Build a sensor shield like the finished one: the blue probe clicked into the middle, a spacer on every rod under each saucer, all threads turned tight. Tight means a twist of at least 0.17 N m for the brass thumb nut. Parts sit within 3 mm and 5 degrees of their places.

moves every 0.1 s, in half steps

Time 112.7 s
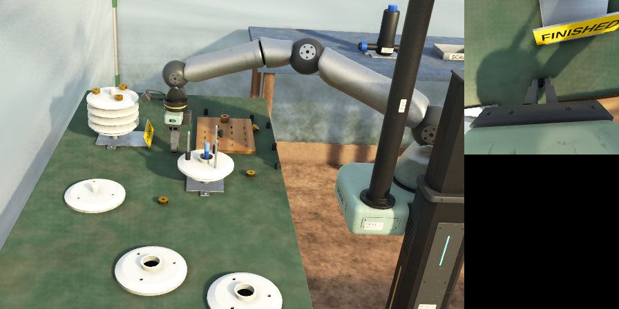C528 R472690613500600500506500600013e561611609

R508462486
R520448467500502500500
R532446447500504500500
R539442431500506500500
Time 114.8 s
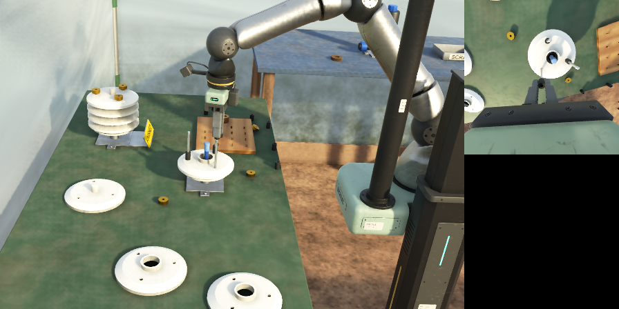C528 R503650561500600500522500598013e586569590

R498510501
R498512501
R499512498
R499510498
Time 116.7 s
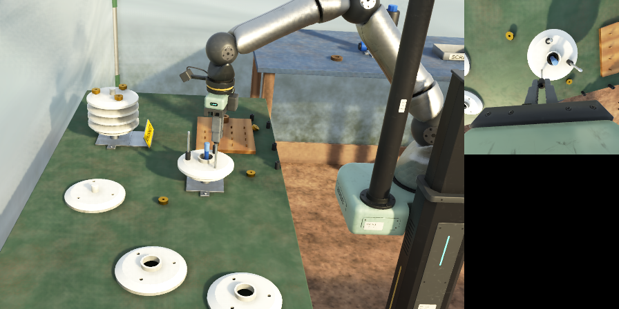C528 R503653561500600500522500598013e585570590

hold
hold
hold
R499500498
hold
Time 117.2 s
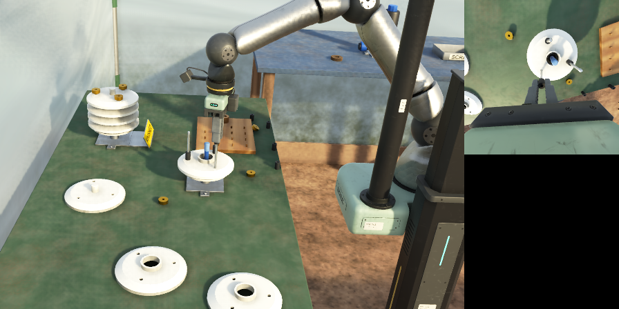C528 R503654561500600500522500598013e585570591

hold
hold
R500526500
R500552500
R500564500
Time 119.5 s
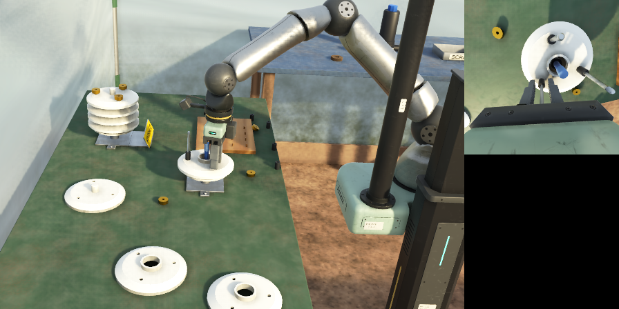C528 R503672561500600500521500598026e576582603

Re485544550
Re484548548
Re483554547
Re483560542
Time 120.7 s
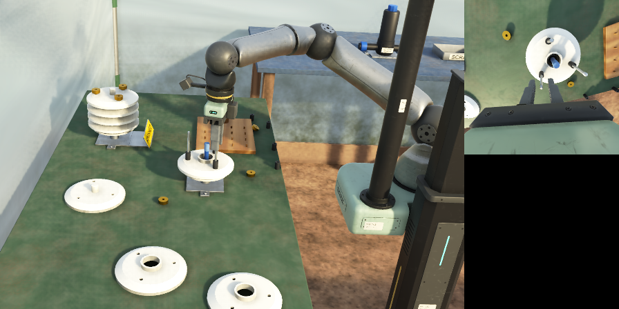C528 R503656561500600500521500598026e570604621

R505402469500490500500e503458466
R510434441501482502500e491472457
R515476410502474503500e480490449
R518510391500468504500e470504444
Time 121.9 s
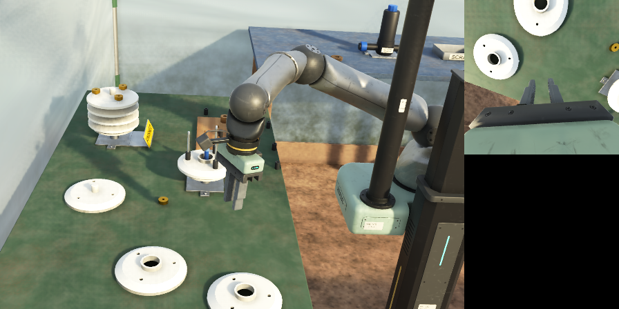C528 R513662496492600495446500584026e555609583

R517538389498460504500e487530417
R518540391496462505500e490534418
R518540391496464505500e495536415
R518538395497468502500e501534414
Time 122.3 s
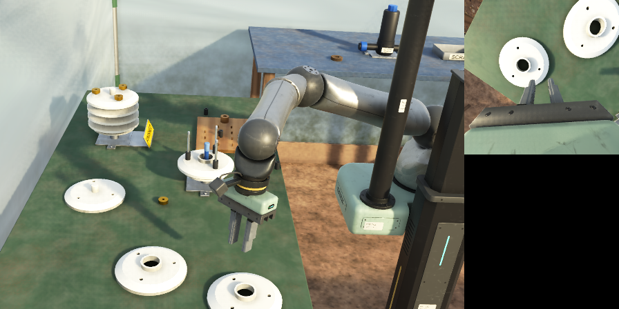C528 R517671471492599491424500565026e553616564

R515534406497474502500e505530421
R511532431497480502500e505528444
R508532461498488501500
R502522483
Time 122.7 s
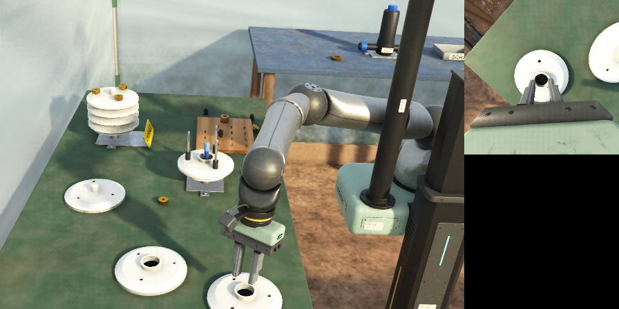C528 R519677459493599489417500555026e554622551

hold
R500502500
hold
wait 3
R500500500500498500532
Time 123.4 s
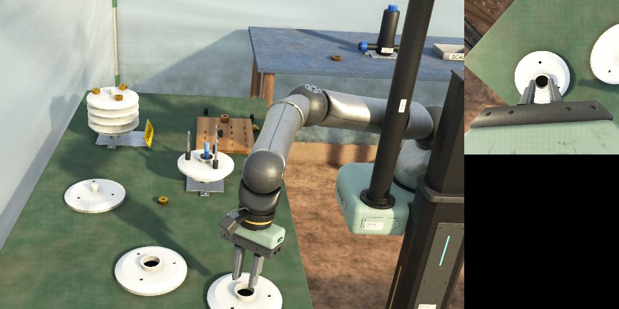C528 R519678458493599489417500555026e554623550

hold
hold
hold
R500502500
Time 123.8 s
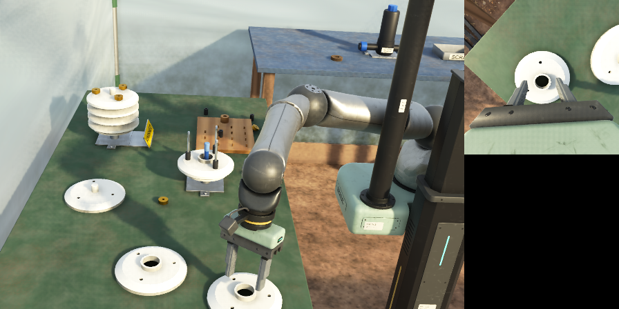C528 R519678458493599488416500554058e554623550

R502512503
R503524505
R502530503
R501532502
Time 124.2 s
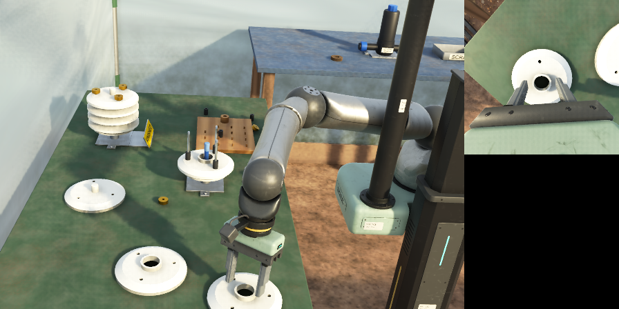C528 R520683459493599489416500555058e553624551

R501526502
R500518500
hold
R500504500
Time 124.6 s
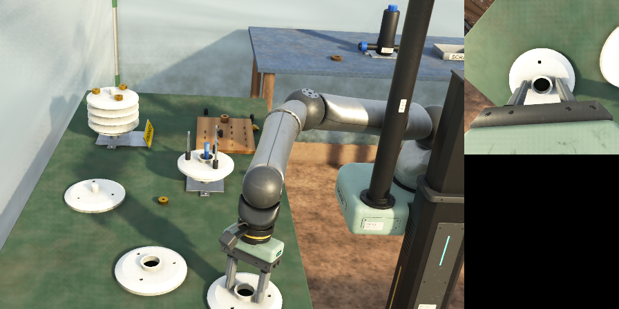C528 R520687459493599488416500555058e553626551

hold
R500500500
R502498499500500500460
R500498500500500500460
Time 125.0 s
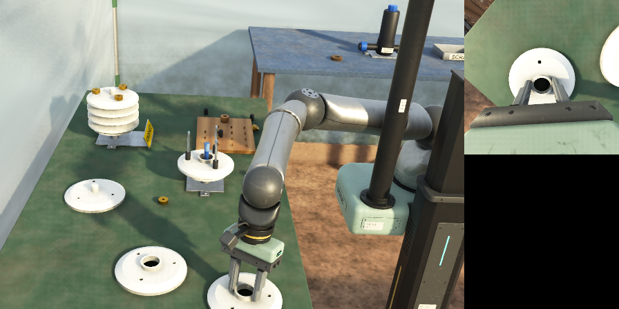C528 R520687459493599488416500555043e553626551

R500500500500500500460
R500500500500500500490
R500500500500500500490
R500500500500500500490
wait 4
R499478503500502500500e500496504
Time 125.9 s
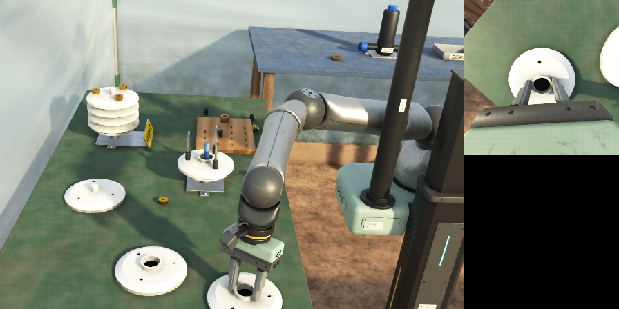C528 R520687459493599489416500555043e553626551

R499454510
R492438535500508500500
R485436562500516500500
R479440588500520500500e497462578
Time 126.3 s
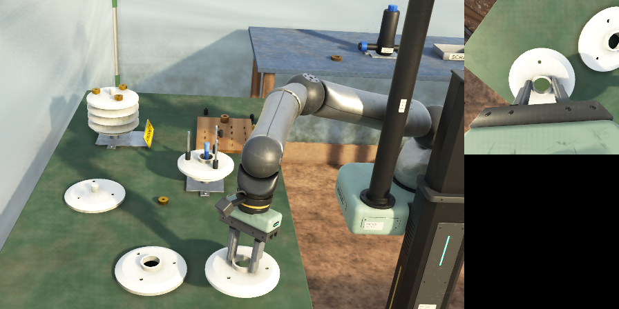C528 R517674469491599489421500562043e553619558

R478448603500524500500e498466589
R477456608500526500500e504468595
R477458608500526500500e509470592
R476460611502528499500e515470586
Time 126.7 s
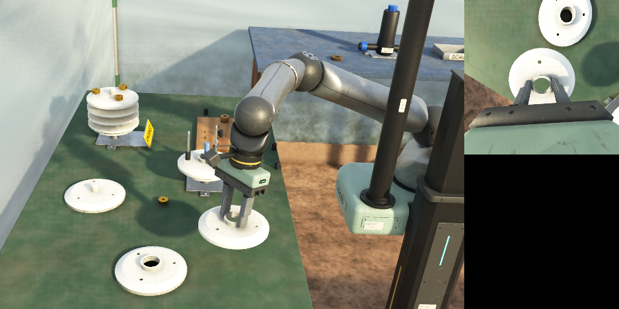C528 R512664493489599491435500576043e554612579

R476460611501530497500e520472583
R475460609500530500500e523472579
R475460609500530500500e527472575
R478460610500530500500e529474571
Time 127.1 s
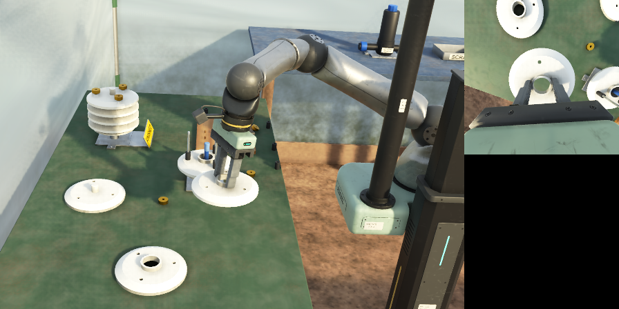C528 R508656514487599493452500588043e559606597

R476460611502530499500e532478567
R475460609502530499500e531480558
R477460608500528500500e535480556
R476460611500528500500e535480553
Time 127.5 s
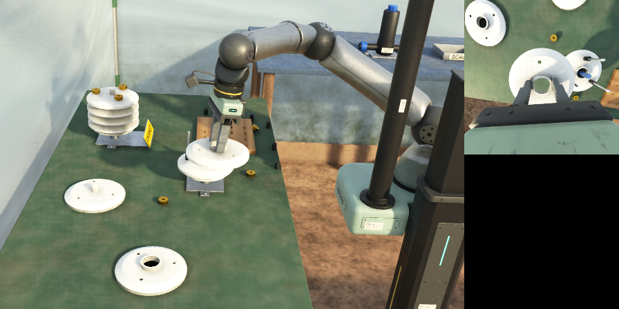C528 R502646541486599496475500597043e566601611

R476460611500528500500e534482547
R474470612500526500500e532488544
R477482608500522500500e528496541
R481514587502518499500e519508537
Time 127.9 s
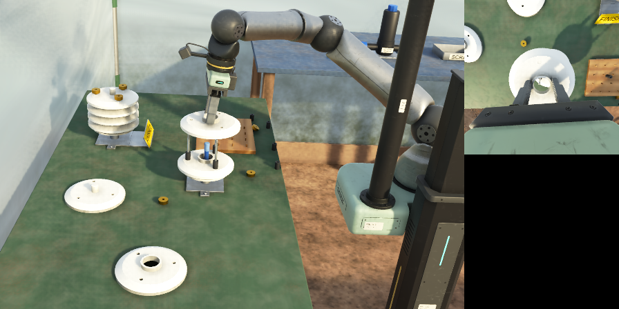C528 R497641565486599498494501600043e573599621

R487544561502512499500e510520533
R493552532500506500500e501522522
R499542510e501518513
R500522500e499508505
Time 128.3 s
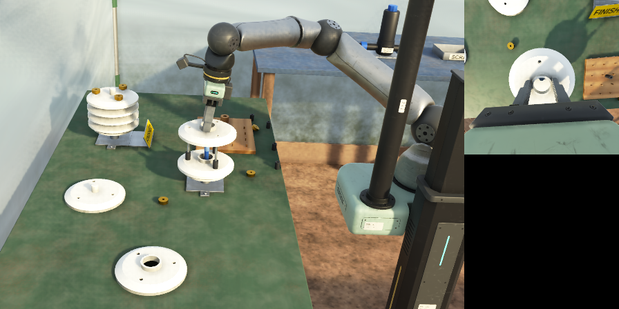C528 R495650571486599499498500600043e574603626

R499506498e498502501
hold
hold
R500500500
R500504500
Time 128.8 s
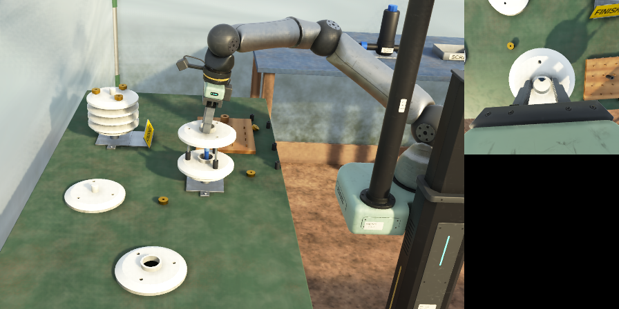C528 R495651571486599499498500600043e574603627

R500508500
R500510500
R501510502
R500510500
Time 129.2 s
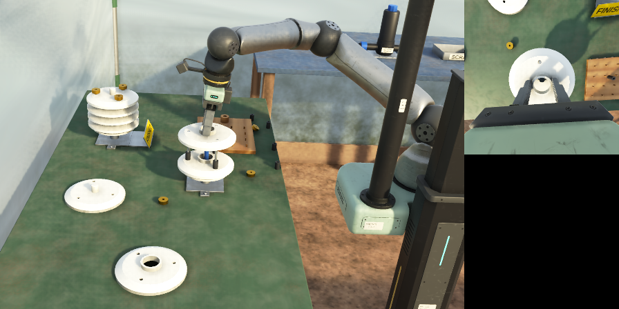C528 R495653571486599499498500600043e574604627

R500510500
R500510500
R500506500
R500502500
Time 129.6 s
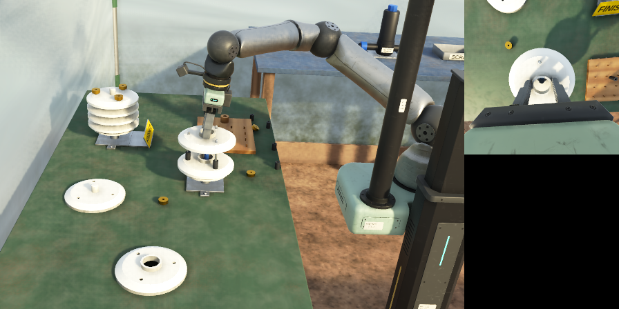C528 R495655571486599499498500600043e574604627

hold
hold
R500526500e496514505
R500552500e494526510
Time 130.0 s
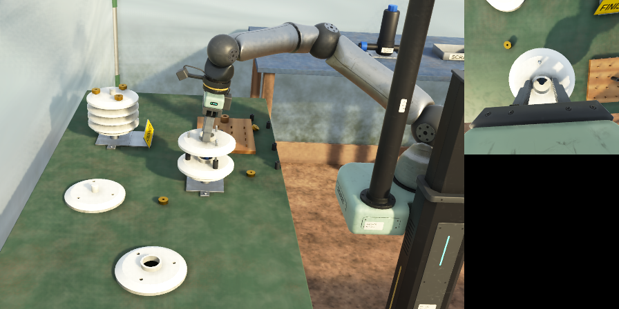C528 R495659571486599499498500600043e574606628

R500558500e494526510
R500546500e495522507
R500526500
R500508500
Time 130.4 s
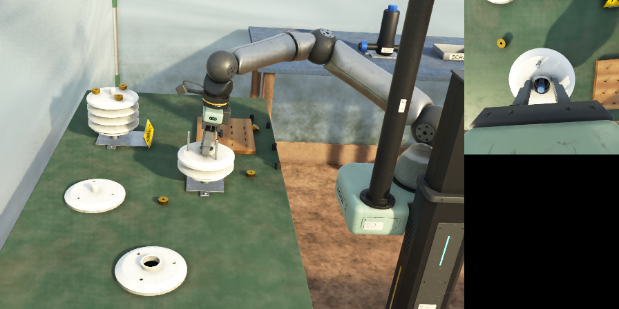C528 R495667571486599499498500600043e573610629

hold
hold
R500500500500500500511
hold
hold
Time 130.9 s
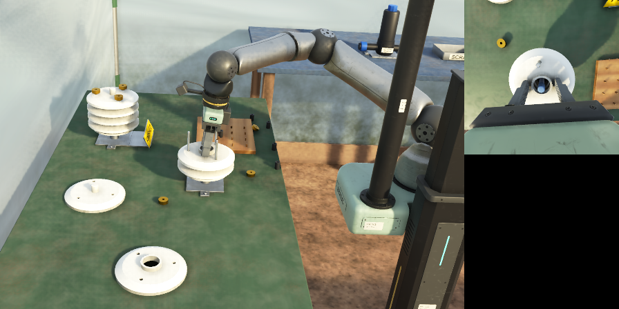C528 R495667571486599500498500600054e573610629

hold
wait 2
R500480500
R500458500
R502436499e508470491
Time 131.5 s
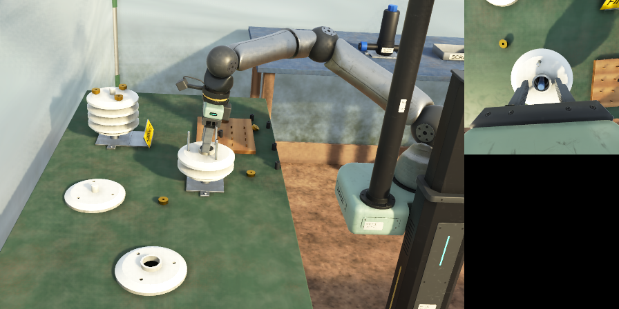C528 R495663571486599499498500600054e573608629

R508424502e512468493
R531436514501500497500e528470512
R555460528e541476532
R575496538500500496500e552488551
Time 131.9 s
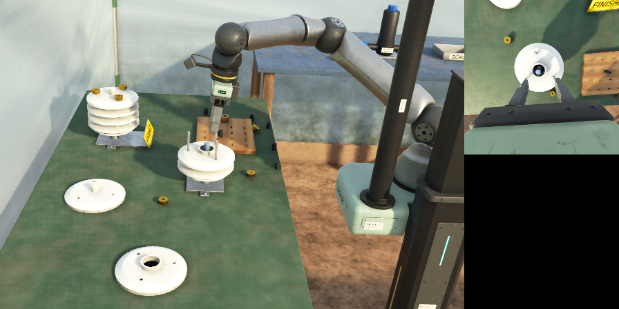C528 R502650574487599500498500600054e579601631

R587526542500500493500e560500560
R592544544499500491500e560508560
R592548544499500491500e562512559
R589550543499500491500e564514555
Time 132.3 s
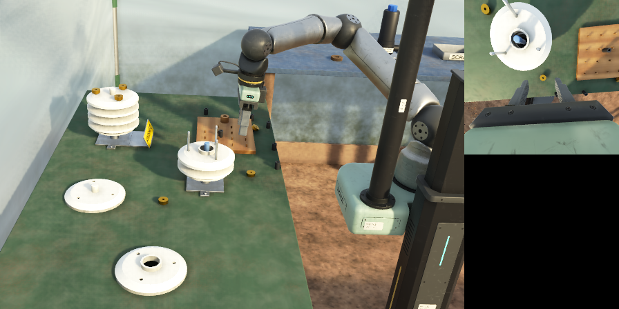C528 R522657583492600500498500600054e593602645

R589552543499500491500e564518551
R588554541500498493500e564522546
R582556538500498493500e561522541
R566558531500500493500e548522532
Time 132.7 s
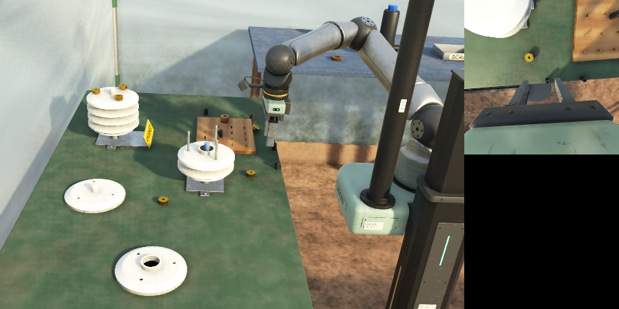C528 R541669592497600500497500600054e607607655

R545558522e532524523
R525550511501500497500e513522515
R509536504
R501518502
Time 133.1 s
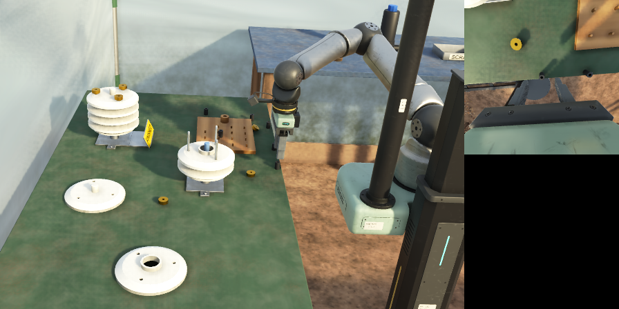C528 R547679596500600500497500600054e611611659

R500506500
hold
hold
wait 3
R500512500500500500472
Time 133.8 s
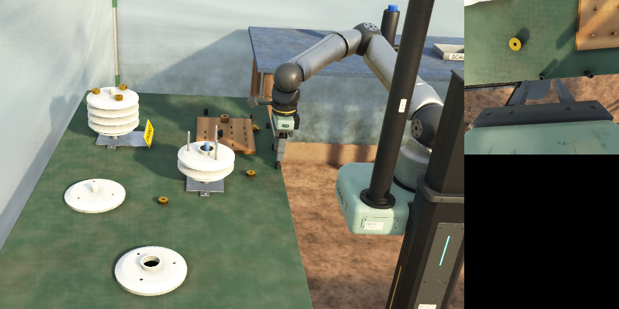C528 R547681596500600500497500600054e611611659

R500524500
R500532500
R500534500e493522504
R500528500
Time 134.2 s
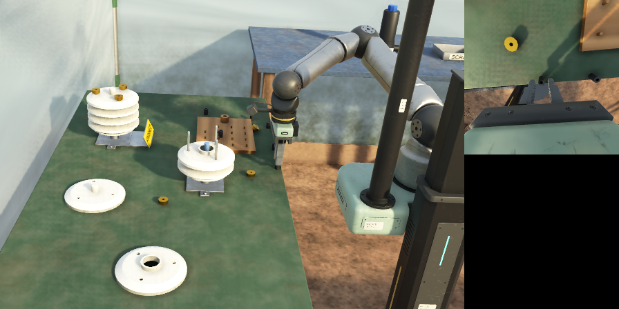C528 R547687596500600500497500600026e610615659

R500518500
R500508500
hold
hold
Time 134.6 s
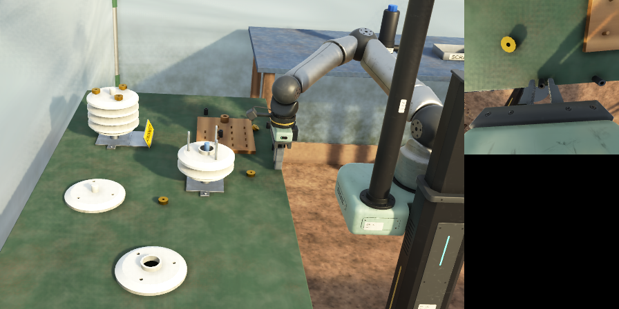C528 R547690596500600500497500600026e609616660

R500500500500500500474
hold
hold
hold
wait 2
